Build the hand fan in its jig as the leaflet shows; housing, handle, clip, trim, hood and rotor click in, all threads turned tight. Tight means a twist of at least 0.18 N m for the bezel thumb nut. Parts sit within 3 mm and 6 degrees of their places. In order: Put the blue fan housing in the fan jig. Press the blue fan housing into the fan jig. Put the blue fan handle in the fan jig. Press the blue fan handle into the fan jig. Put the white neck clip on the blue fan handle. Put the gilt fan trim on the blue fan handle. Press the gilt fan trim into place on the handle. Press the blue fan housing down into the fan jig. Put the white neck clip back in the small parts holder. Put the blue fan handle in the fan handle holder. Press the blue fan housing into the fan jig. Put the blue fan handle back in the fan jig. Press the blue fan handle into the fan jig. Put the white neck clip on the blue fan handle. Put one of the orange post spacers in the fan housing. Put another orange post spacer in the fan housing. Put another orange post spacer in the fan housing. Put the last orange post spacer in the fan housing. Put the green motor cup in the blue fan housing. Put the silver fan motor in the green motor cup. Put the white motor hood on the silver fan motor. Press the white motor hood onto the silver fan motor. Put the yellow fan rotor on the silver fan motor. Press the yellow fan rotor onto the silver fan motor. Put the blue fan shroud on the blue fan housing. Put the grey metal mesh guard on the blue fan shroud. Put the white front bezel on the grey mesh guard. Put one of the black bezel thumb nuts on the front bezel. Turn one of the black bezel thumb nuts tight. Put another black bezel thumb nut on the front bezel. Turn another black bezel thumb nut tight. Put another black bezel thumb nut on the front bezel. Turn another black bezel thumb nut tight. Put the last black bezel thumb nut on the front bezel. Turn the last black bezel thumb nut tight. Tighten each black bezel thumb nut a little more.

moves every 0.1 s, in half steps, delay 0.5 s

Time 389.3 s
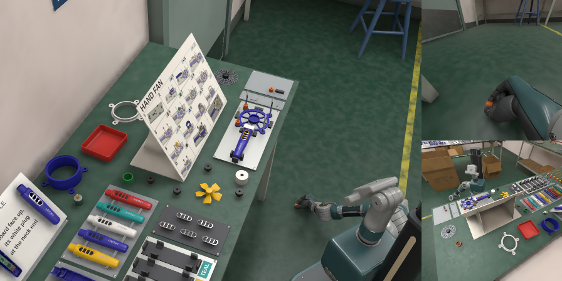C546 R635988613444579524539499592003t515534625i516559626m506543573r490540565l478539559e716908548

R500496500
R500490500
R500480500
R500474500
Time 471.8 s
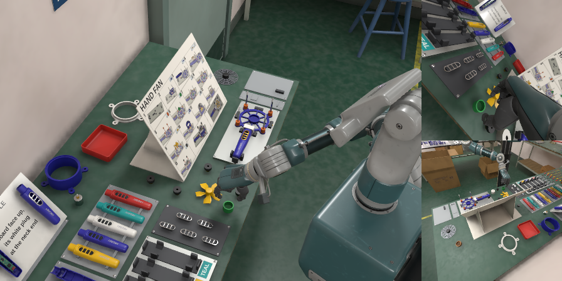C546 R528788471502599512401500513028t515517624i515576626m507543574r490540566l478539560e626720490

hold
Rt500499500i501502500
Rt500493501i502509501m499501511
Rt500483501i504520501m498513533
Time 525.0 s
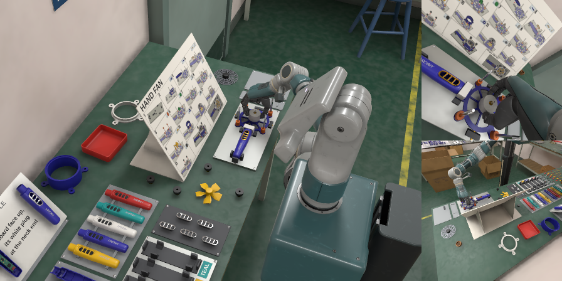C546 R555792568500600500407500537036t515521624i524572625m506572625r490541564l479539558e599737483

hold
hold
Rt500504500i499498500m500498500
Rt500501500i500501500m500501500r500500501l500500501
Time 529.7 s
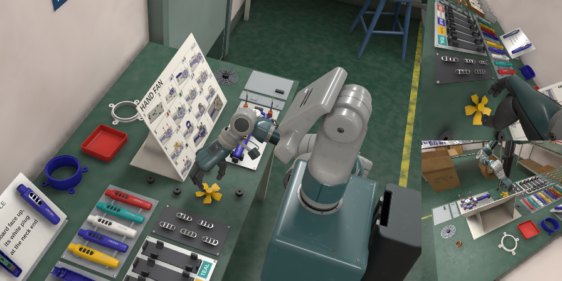C546 R513787486500600501409501458048t515515624i524578625m506579625r490540566l479539560e607749465

R501540498500500500500t500505500i500496500m500495500
R501528498t500502500i500499500m500498500
R499518497t501507499i499497500m500496499r500500498l500501498
R501508498t500501500i500499500m500499500r500500501l500501500
Rt500505499i500497500m500497499r500500499l500500499
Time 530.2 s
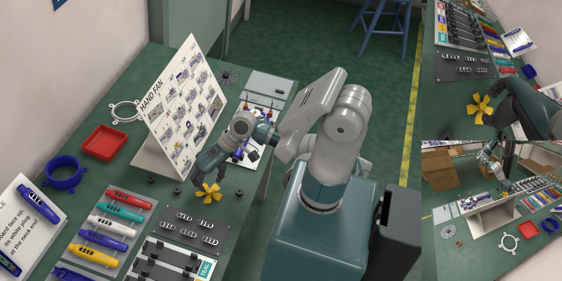C546 R513791486500600501409501458042t515518625i524574625m506575625r490540566l479539560e607750464

Rt500499500i500501500m500501500r500500501l500500501
Ri500501500
Ri500501500
R499500497
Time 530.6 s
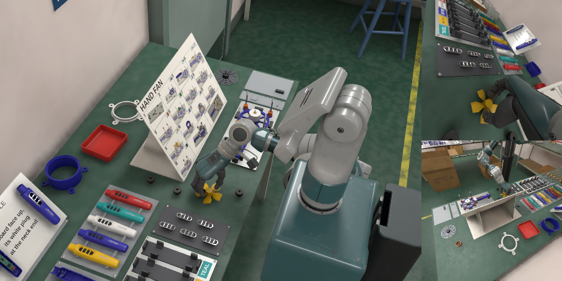C546 R514798486500600500409501458033t515523624i524571625m506571625r490540565l479539559e606752462

hold
hold
hold
Rt500502500i500498500m500498500
Rt500504500i500495500m500496500
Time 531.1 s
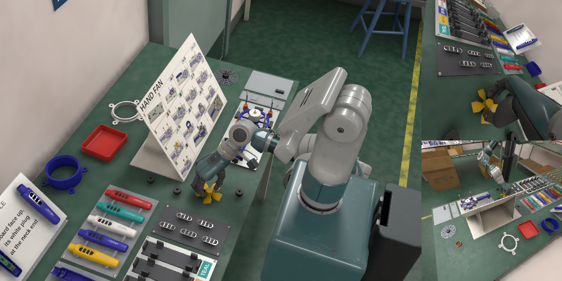C546 R514798486500600500409500458031t515524624i524570625m506570625r490540566l478539560e606752462

Rm500496500
Rt500504500i500495500m500496500
Rt500503500i500495500m500496500
Rt500503500i500495500m500496500
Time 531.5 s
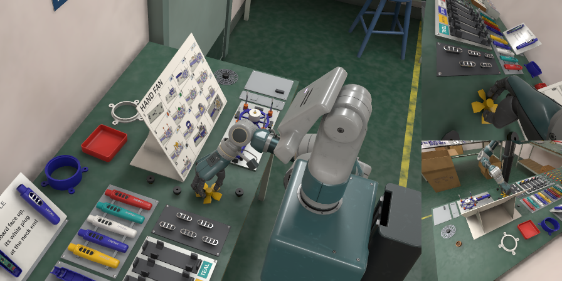C546 R514799486500600500409501458032t515524624i524570625m506571625r490540566l478539560e606752462

Rt500503500i500495500m500496500
Rt500499500i500499500m500496500
Ri500501500m500496500
Rm500496500
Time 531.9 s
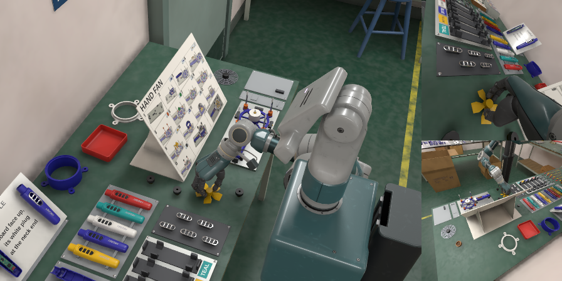C546 R513799486500600500409500458023t515528624i524565625m506566625r490540566l478539560e606752462

Rt500502500i500498500m500501500
Rt500507499i499495499m500499499r500500499l501500499
R501496498t500508498r500500497l501500497
R501480498m500497499
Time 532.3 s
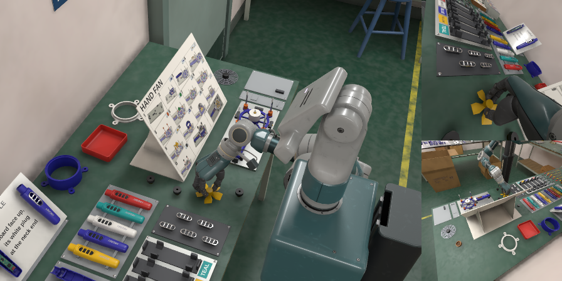C546 R513799486500600500409500458017t515529624i524561626m506561625r490540566l478539560e606752462

R503462503t501508498i499496498m500496498r500500497l501500497
R517452531500508500500t501509498i499495498r500500497l500500498
R533452561500514500500m500496498l500500498
R544458586500518500500t501510498i499494499r500500497l500500498
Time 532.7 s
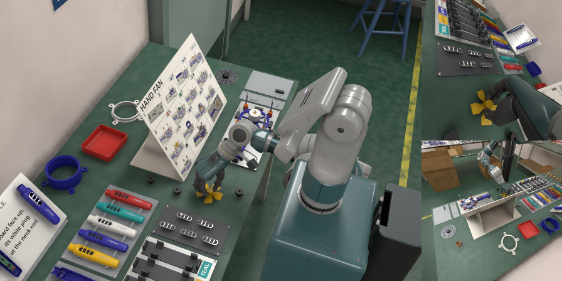C546 R514799486500600500409500458017t515529624i524561626m506560625r490540566l479539559e606752462

R547464594500520500500l501501498
R550468599500522500500t501510497i499494498r500501497l500501498
R550470599501524498500m499495499l500501498
R550470599501524498500t501511497r500501498l500501498
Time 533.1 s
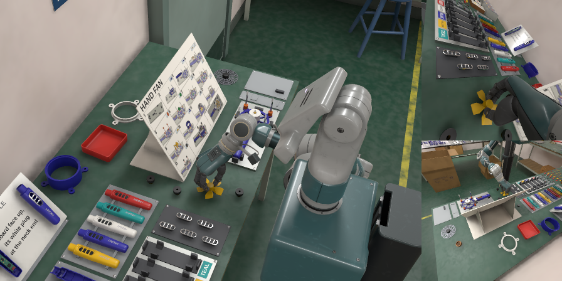C546 R515792488500600501408500460015t515530624i524561625m506560625r490540562l479540556e607750464

R548470596500522500500m500495498r500501498
R550468597502522501500t502512497i499493498l500501499
R550468597503522499500r499501499
R550468599501522498500t502513496m500495498r499502499
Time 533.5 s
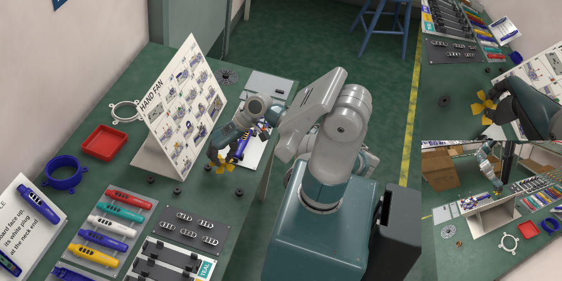C546 R524784507500600500404500473015t515530624i524560626m506560625r490540559l479540553e611745467

R548470598501522498500t501513496
R548470598503522499500
R548472596503522499500m499494497
R549490594500522500500
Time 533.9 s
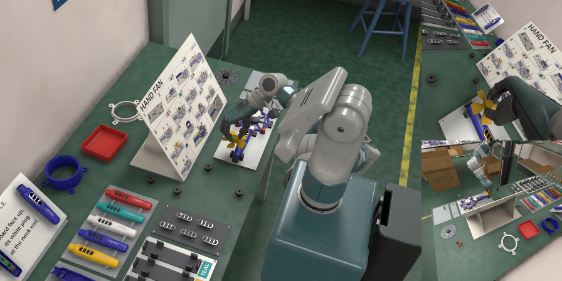C546 R535778528500600500401500489014t515530624i524560625m506559625r490542556l478542551e611740472

R544514586500520500500
R532538559503514499500
R516550529
R506546507503502499500
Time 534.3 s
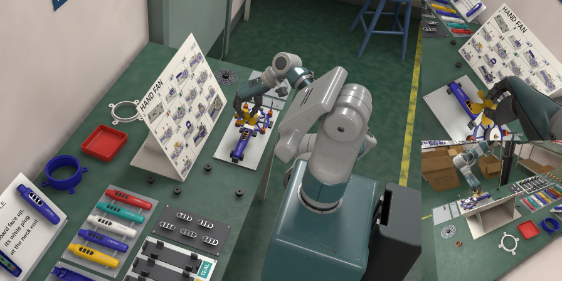C546 R545772549500600500400500505014t515531624i524560625m507559625r490543556l478542551e608734480

R500530500
R499512497
R500502496
hold
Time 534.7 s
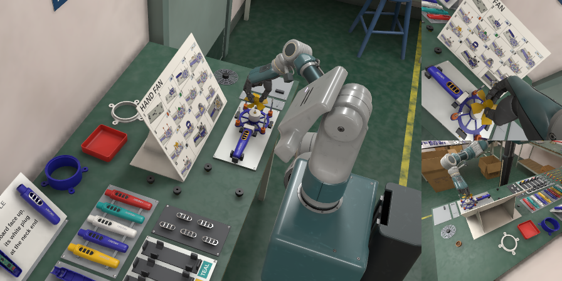C546 R554774567500600500402500519014t515531624i524560625m506559625r490543556l478542551e602729487

hold
hold
R499502497497500501500
R501504498497500503500
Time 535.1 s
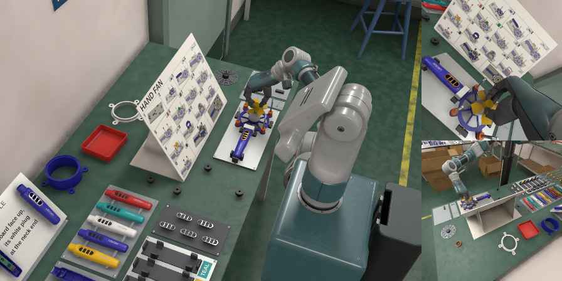C546 R555781568500600501402500520014t515531624i524560625m506559625r490543556l478542551e600730487

R501506498496500505500
R502508496
R502510496
R500512496
R500510496
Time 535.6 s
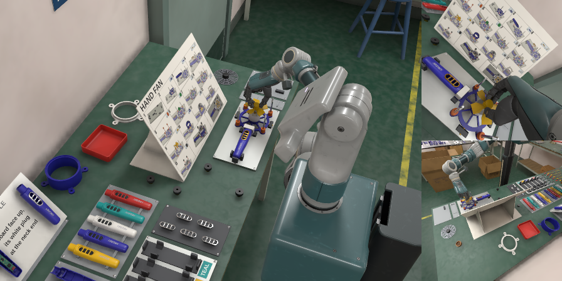C546 R555781568500600500402500520014t515531624i524560625m506559625r490543556l478542551e599730487

R502508496
R501504498
hold
hold
